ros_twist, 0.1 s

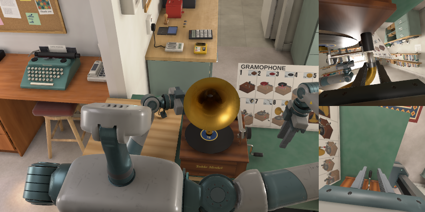R 504 -526 972, 0 17 -99, -100 0 0, 40. L 632 -230 1079, 34 -93 -11, 94 35 1, 34. Base. Camera -389 -190 1940, 74 13 -66, 12 -99 -6

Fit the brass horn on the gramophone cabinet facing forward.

right_twist: {linear: {x: 0.000, y: 0.000, z: 0.000}, angular: {x: 0.00, y: 0.00, z: 0.00}}
right_gripper: {position: 0.040}
left_twist: {linear: {x: -0.003, y: -0.001, z: -0.027}, angular: {x: 0.00, y: 0.00, z: 0.00}}
left_gripper: {position: 0.024}
cmd_vel: {linear: {x: 0.000, y: 0.000}, angular: {z: 0.00}}
